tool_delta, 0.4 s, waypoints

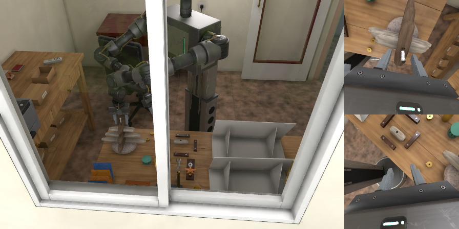R -101 1183 1441, 40 85 -34, -64 0 -77, 46. L -304 1142 1318, 0 100 -2, -100 0 5, 53. Base. Camera 1323, -1 64 77, 100 1 0

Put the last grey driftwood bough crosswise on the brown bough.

R500500500500500501500 L512481419500500500500 B500500501
